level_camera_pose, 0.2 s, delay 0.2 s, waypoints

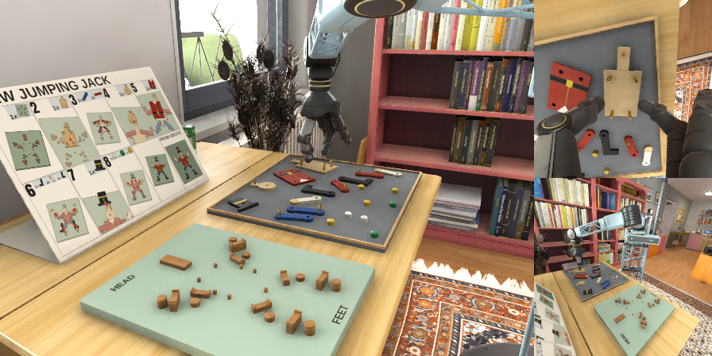R 142 360 1180, 0 100 0, 65 0 76, 55, tips 0 -43 176, 30 120 161, 0 35 178, -30 120 161. Base. Camera 421, 0 35 94, 100 1 0
R535590545500600500565500576055t500500500i500500500m500500500r500500500 B500500500

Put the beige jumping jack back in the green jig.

R535595545499600499566501575055t500502500i500505495m500502500r500505495 B499500500
